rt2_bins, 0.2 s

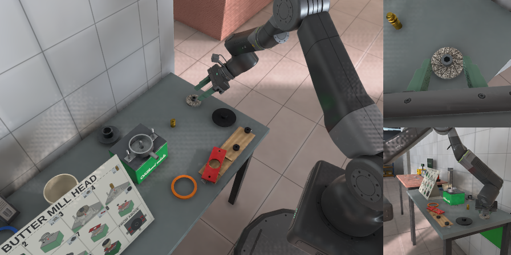R 652 -269 46, 56 50 -66, 67 -75 -1, 49. Base. Camera 284 481 868, 29 -55 -78, -87 -50 3

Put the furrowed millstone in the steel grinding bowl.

0 134 134 119 128 128 128 142 128 128 128
